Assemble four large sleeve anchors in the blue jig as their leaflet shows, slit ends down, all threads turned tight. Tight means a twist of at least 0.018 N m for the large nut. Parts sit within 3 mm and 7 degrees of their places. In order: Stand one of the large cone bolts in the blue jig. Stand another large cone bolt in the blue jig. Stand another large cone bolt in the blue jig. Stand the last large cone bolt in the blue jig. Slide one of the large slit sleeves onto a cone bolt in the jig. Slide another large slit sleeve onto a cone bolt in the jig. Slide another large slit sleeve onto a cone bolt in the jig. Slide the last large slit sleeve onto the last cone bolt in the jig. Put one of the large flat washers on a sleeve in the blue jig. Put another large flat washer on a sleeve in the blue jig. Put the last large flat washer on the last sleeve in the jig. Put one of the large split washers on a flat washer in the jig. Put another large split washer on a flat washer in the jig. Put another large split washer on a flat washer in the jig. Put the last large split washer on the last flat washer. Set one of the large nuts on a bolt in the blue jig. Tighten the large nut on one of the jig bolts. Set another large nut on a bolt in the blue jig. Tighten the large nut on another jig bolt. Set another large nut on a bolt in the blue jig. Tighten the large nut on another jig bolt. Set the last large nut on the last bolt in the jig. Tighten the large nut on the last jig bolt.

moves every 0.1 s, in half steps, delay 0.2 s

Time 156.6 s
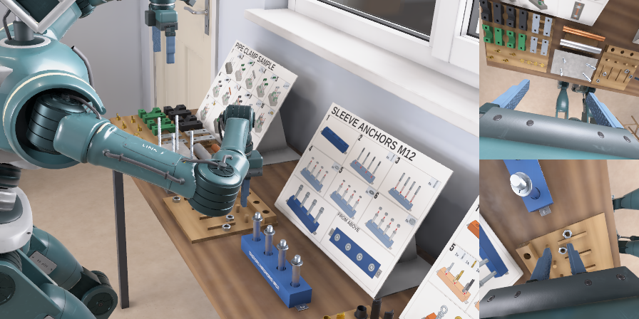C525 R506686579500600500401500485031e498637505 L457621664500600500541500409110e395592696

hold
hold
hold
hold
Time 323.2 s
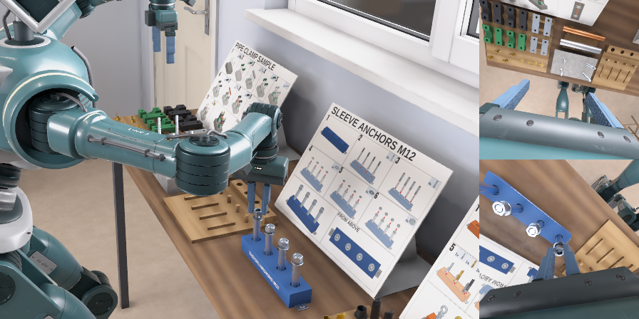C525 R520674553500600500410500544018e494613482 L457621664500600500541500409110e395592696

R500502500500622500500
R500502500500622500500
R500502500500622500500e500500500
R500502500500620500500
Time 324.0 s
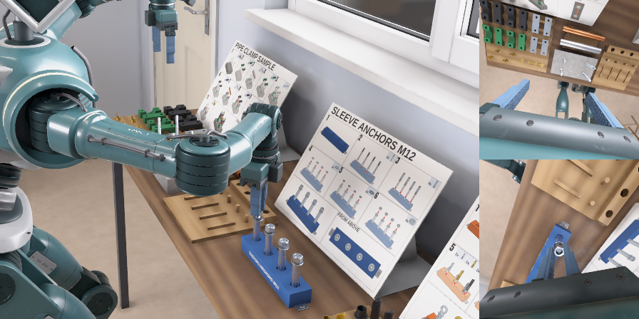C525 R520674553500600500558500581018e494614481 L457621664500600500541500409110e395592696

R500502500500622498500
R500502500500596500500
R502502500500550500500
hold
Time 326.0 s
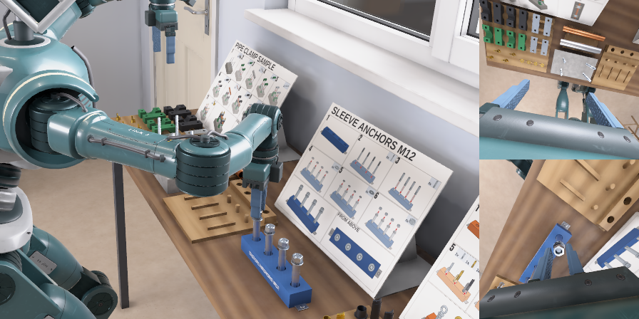C525 R520675553500600500507500600026e494614482 L457621664500600500541500409110e395592696

R500500500502378500500
R502500500502378500500
R500500500500378500500
R500500500500380500500e503494504
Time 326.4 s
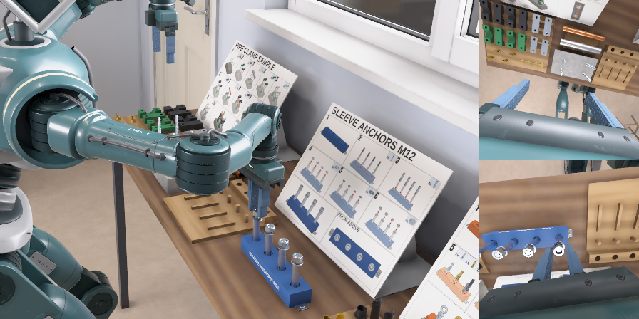C525 R520675553500600500428500569026e494614481 L457621664500600500541500409110e395592696

R500500500500380500500
R500498500500380502500
R500500500500378502500
R500500500502378500500
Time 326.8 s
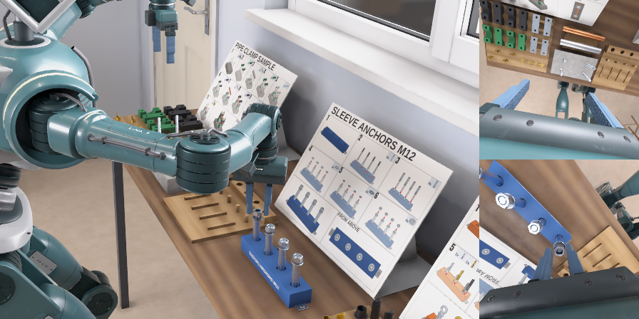C525 R520675553500600500401500489026e494613482 L457621664500600500541500409110e395592696

R500500500502378500500e500496498
R500500500500380500500
R500500500500380500500
R500500500500380502500
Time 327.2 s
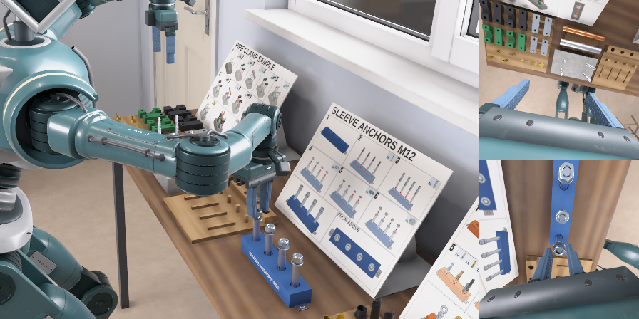C525 R520675553500600500444500417026e494613482 L457621664500600500541500409110e395592696

R500500500500378502500
R500500500500386500500e502496502
R500500500500428500500
R500498500500472500500
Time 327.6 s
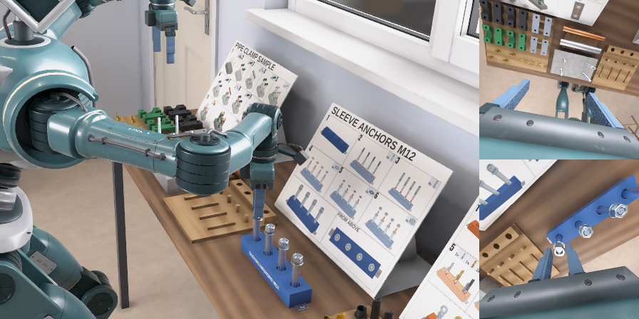C525 R520675553500600500527500404026e494613482 L457621664500600500541500409110e395592696

hold
hold
R500500500500500500474
hold
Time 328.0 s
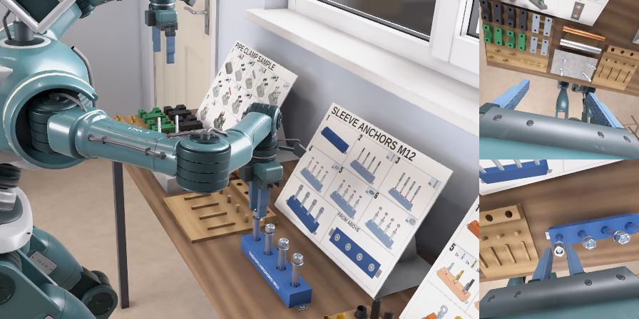C525 R520674553500600500548500412026e494613482 L457621664500600500541500409110e395592696

hold
hold
R500500500500508500500
R500500500500548500500
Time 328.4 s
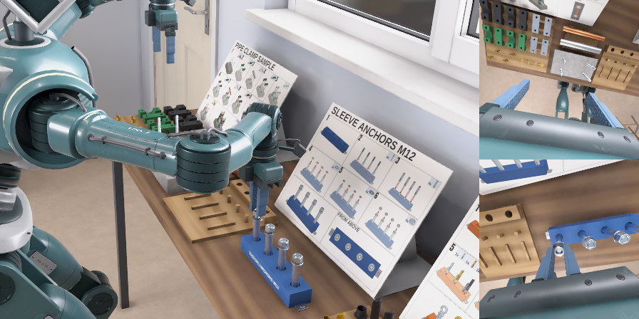C525 R520674553500600500548500412018e494613482 L457621664500600500541500409110e395592696

R500502500500592500500
R500502500500616500500
R500502500500620500500e502496500
R500502500500622500500
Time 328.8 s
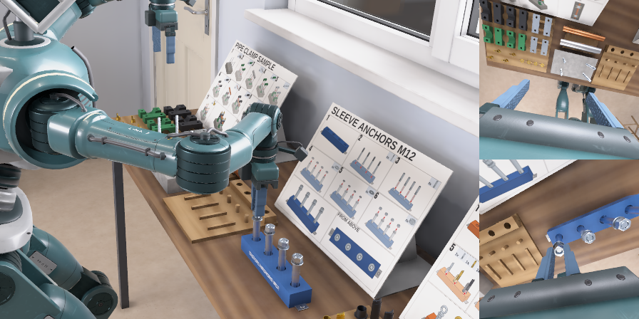C525 R520675553500600500506500400018e494613482 L457621664500600500541500409110e395592696

R500502500500622498500
R500502500498620498500
R500502500500620500500
R502502500500622500500
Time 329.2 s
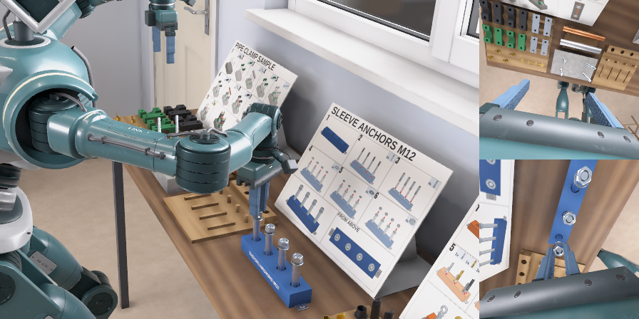C525 R520675553500600500427500431018e494613482 L457621664500600500541500409110e395592696

R500502500500622500500e500498498
R500502500498622500500
R500502500498622500500
R500502500498620500500
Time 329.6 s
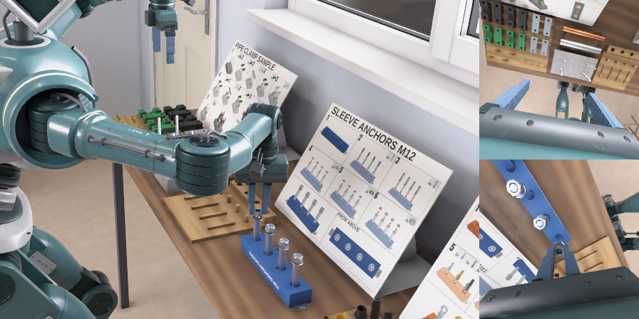C525 R520675553500600500401500512018e494613482 L457621664500600500541500409110e395592696

R500502500500620498500e500498498
R500502500500622498500
R500502500500622500500
R500502500500622500500
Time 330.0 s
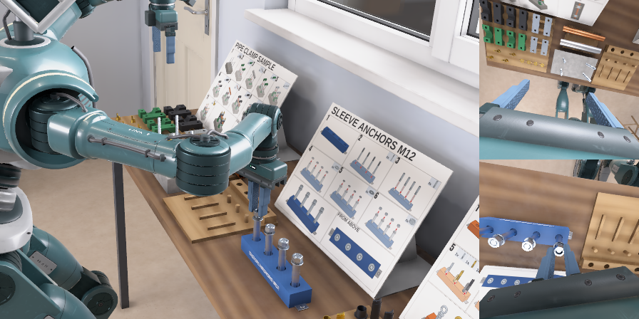C525 R520675553500600500445500583018e494613481 L457621664500600500541500409110e395592696

R500502500498622500500e503498504
R500502500498620500500
R500502500500622500500
R500504500500622500500
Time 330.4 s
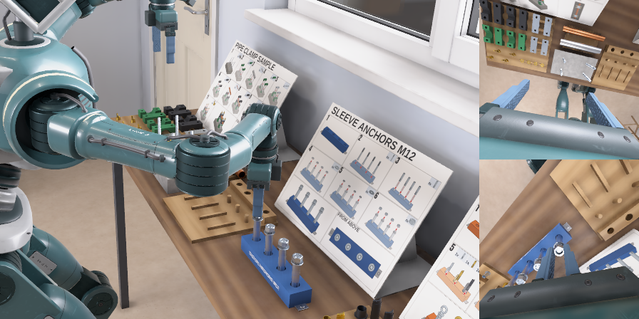C525 R520675553500600500529500596018e494613482 L457621664500600500541500409110e395592696

R500504500500622500500
R500504500498620500500e503496504
R500504500500612500500
R500504500500572500500
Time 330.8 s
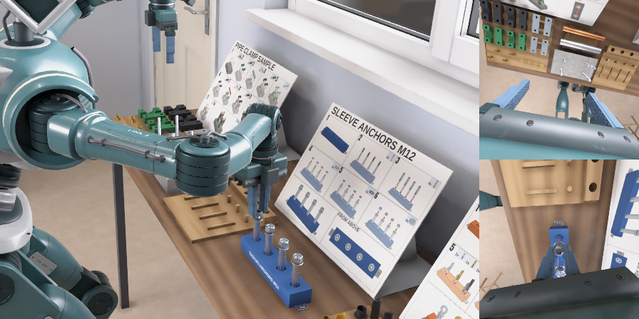C525 R520675553500600500592500539018e494614482 L457621664500600500541500409110e395592696

R500504500500530500500
hold
hold
R500502500500498500510
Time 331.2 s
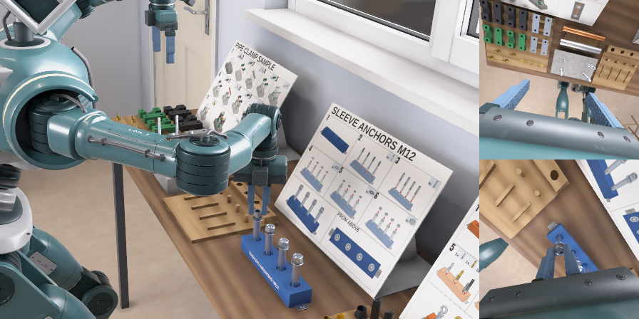C525 R520675553500600500600500497018e494614482 L457621664500600500541500409110e395592696

R500502500500498500508
hold
R500500500
R500500500500492500500
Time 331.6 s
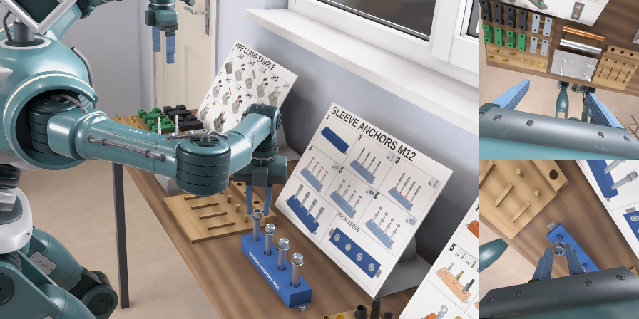C525 R520675553500600500600500497026e494614482 L457621664500600500541500409110e395592696

R502500500500452500500
R502500500502406502500
R500500500502382502500
R500500500500378500500e500494498
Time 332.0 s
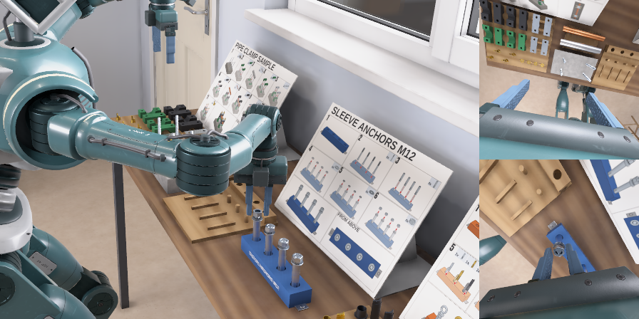C525 R520675553500600500598500520026e494614482 L457621664500600500541500409110e395592696

R500500500500380500500
R500498500500378500500
R500500500502378500500
R500500500502378500500
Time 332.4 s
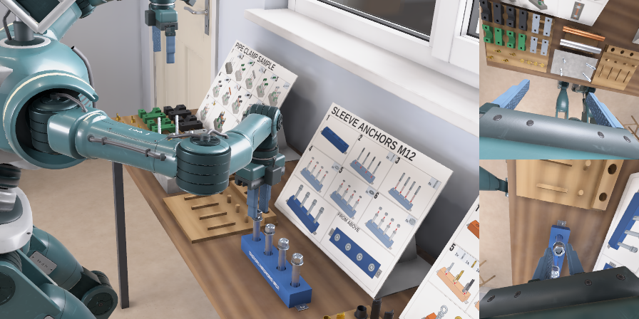C525 R520675553500600500548500588026e494614482 L457621664500600500541500409110e395592696

R500500500500380500500e500496498
R500500500500380500500
R500500500500378502500
R500500500500378502500
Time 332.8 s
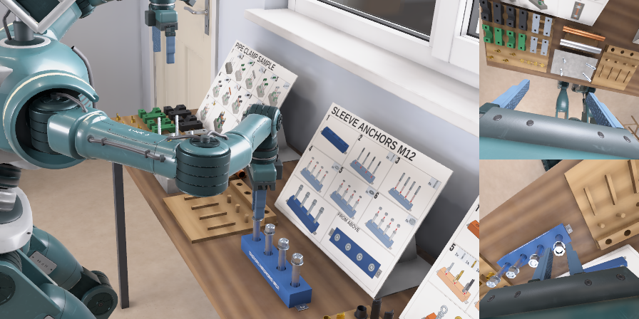C525 R520675552500600500464500593026e494613482 L457621664500600500541500409110e395592696

R500500500502378500500e500496498
R500500500502378500500
R500500500500378500500
R500500500500378500500
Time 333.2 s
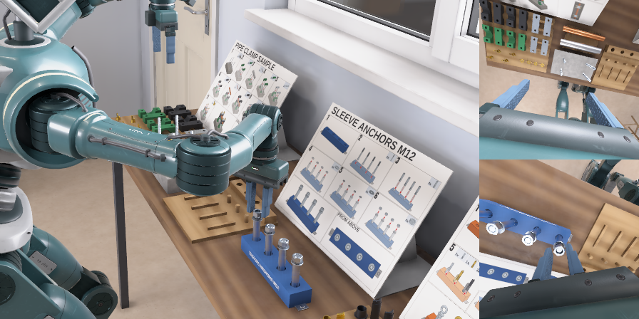C525 R520675552500600500405500532026e494613481 L457621664500600500541500409110e395592696

R500500500500380502500
R500498500500380502500e502492500
R500500500502380500500
R500500500502380500500
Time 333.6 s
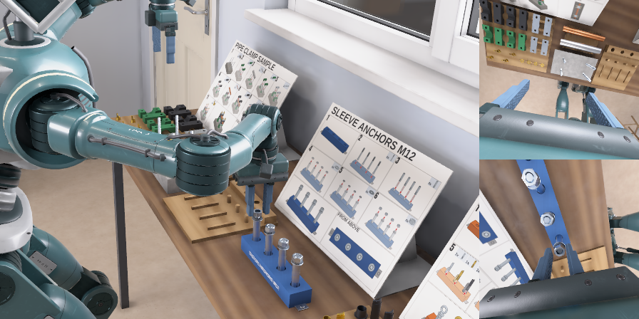C525 R520675553500600500415500448026e494613482 L457621664500600500541500409110e395592696

R500500500500380500500
R500500500500378500500
R500500500500378500500
R500500500500386502500e502494500
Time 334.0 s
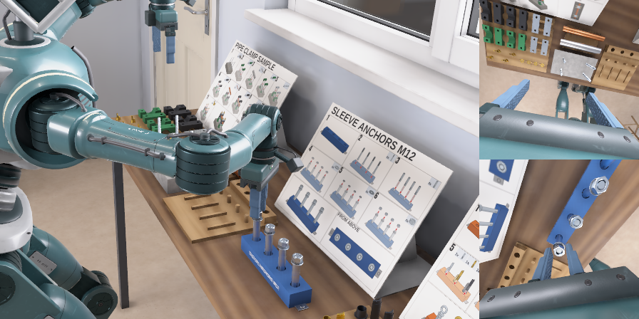C525 R520675553500600500485500401026e494613481 L457621664500600500541500409110e395592696

R500500502500426502500
R500500500500472500500
hold
hold
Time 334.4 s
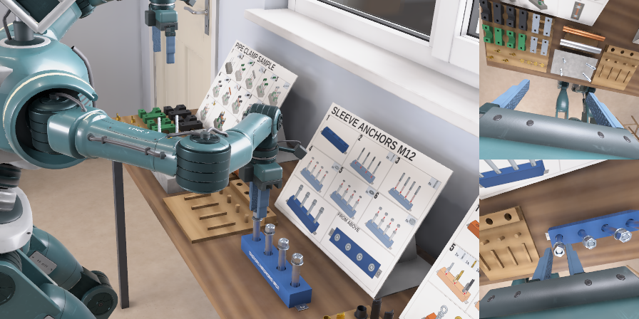C525 R520675553500600500548500412026e494613482 L457621664500600500541500409110e395592696

R500500500500500500474
hold
hold
hold
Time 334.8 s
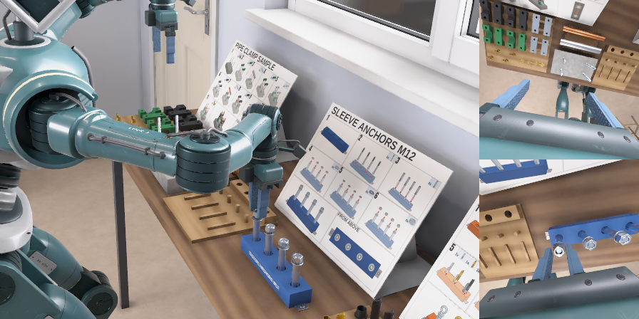C525 R520675552500600500548500412021e494613482 L457621664500600500541500409110e395592696

R500500500500508500500
R500500500500548500500
R500500500500592500500
R500500500500616500500
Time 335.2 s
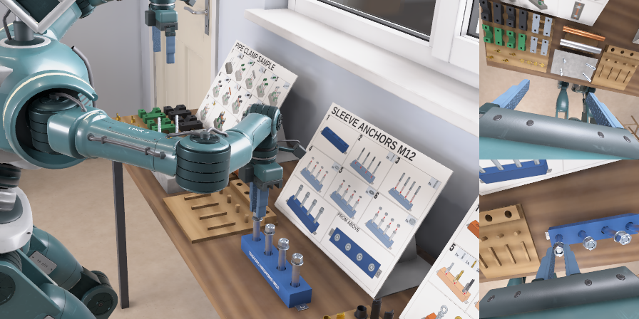C525 R520675553500600500543500410018e494613482 L457621664500600500541500409110e395592696

R500500500498620500500
R500500500498622500500e502496502
R500500500500622498500
R500500500500622498500
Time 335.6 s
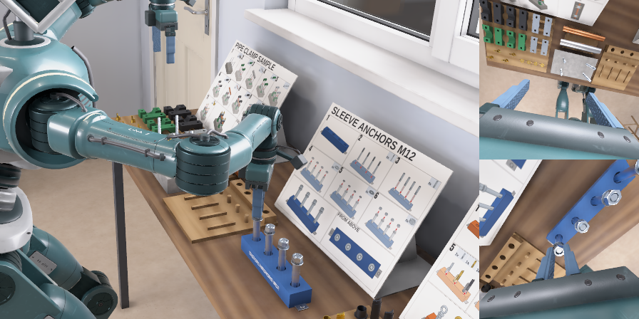C525 R520675553500600500464500407018e494613482 L457621664500600500541500409110e395592696

R500500500500622500500
R500500500500622500500
R500500500498620500500e502494502
R500500500498622500500
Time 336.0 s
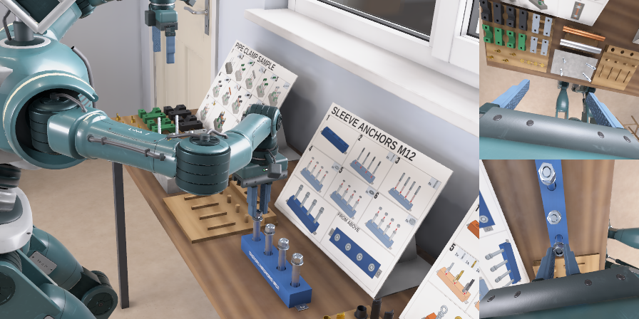C525 R520675552500600500405500468018e494614481 L457621664500600500541500409110e395592696

R500500500498622500500
R500502500500622498500
R500502500500620498500
R500502500500622500500
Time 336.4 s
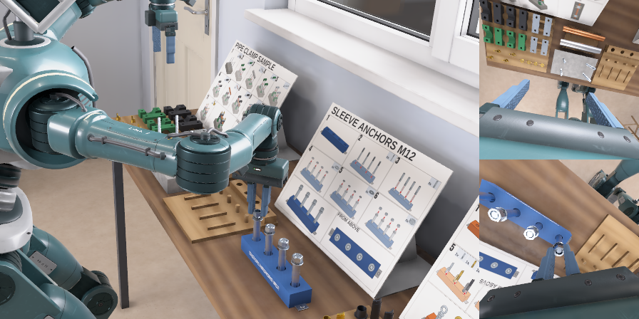C525 R520675553500600500415500552018e494613482 L457621664500600500541500409110e395592696

R500502500500622500500e500500500
R500502500498622500500
R500502500498620500500
R500502500500620500500
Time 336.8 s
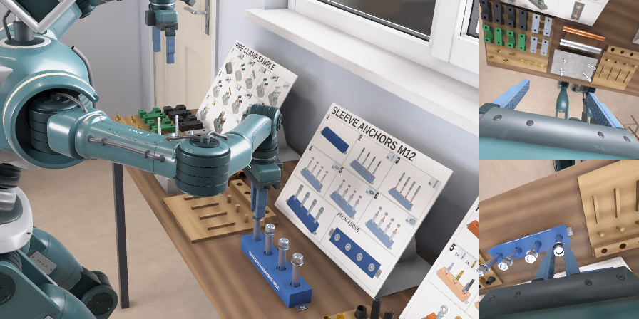C525 R520675552500600500485500599018e494614481 L457621664500600500541500409110e395592696

R500502500500622500500e500496498
R500502500500622500500
R500502500498620500500
R500502500498622500500
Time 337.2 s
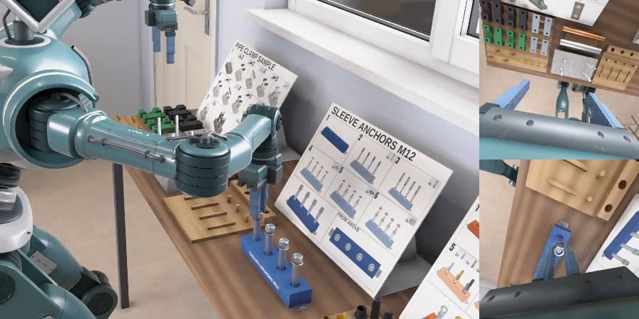C525 R520675552500600500566500575018e494614481 L457621664500600500541500409110e395592696

R500502500500614500500
R500502500500572500500
R500502500500528500500
hold
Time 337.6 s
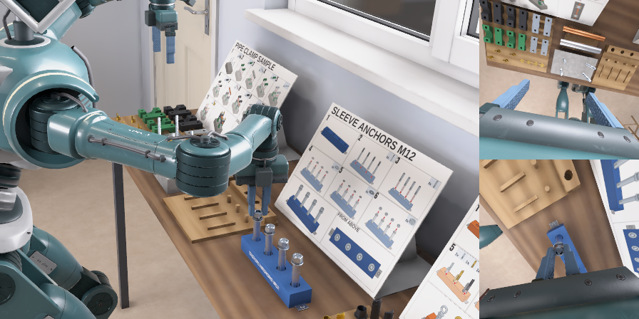C525 R520675552500600500600500503018e494615481 L457621664500600500541500409110e395592696

hold
R500502500500498500510
R500502500500498500508
hold
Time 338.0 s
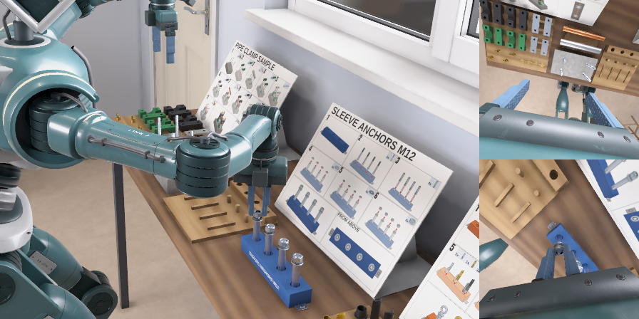C525 R520675552500600500600500497018e494615482 L457621664500600500541500409110e395592696

hold
R500498500500492500500
R500498500500452500500
R500500502500406500500e500494498
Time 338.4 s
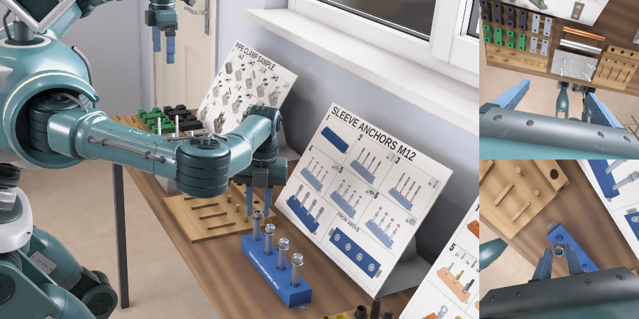C525 R520676552500600500600500498026e494615482 L457621664500600500541500409110e395592696

R500500500502384500500
R500500500502378500500
R500500500500378500500
R500500500500378500500e503494504
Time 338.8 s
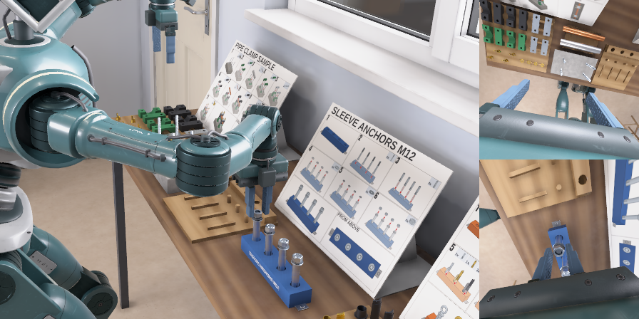C525 R520675553500600500581500559026e494614481 L457621664500600500541500409110e394591696

R500500500500378500500
R500500500500380502500
R500498500500380502500
R500500500502378500500
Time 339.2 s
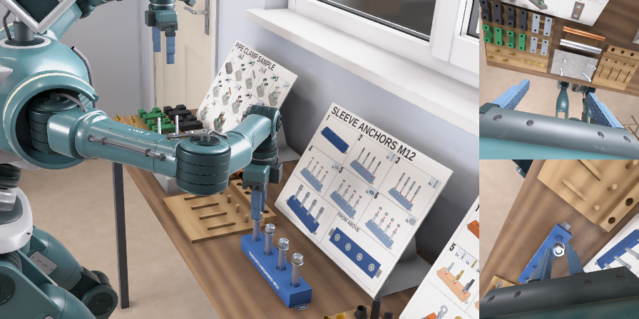C525 R520676553500600500506500600026e494614482 L457621664500600500541500409110e395592696

R500500500502378500500e500496498
R500500500500378500500
R500500502500380500500
R500500500500380500500
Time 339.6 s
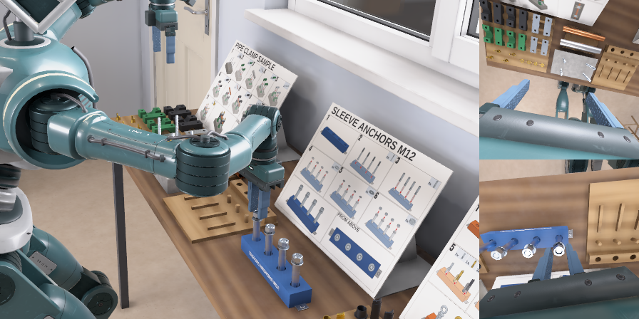C525 R520675552500600500427500569026e494613482 L457621664500600500541500409110e395592696

R500500500500378502500
R500500500502378502500e500494498
R500500500502378502500
R502498500502378500500
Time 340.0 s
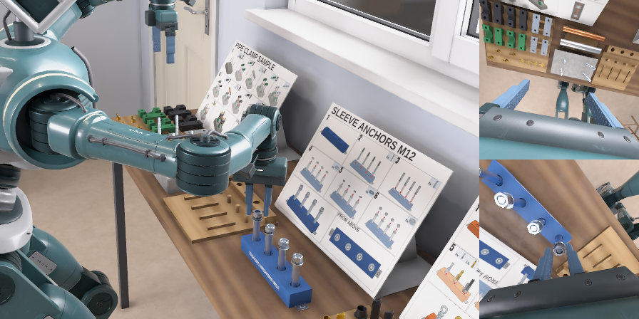C525 R520675553500600500401500489026e494614482 L457621664500600500541500409110e395592696

R500500498500378500500
R500500500500380500500
R500500500500380500500e502494502
R500500500500380500500
